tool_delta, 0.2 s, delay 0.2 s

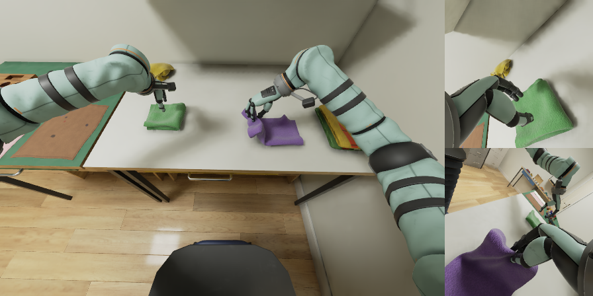R 110 369 355, -7 100 0, -100 -7 -1, 3, tips 9 30 104, 18 43 106, 3 47 105. L -207 354 409, 0 100 0, 19 0 -98, 37, tips 13 -15 105, 18 -64 106, 4 -64 105. Base. Head 0 41. Camera 1226, 0 84 54, 100 0 0

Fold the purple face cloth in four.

R500497496499500500497t510542472i496472482m501485492 L500500500500500500501t500500500i500499500m500500500 B500500500 E500500
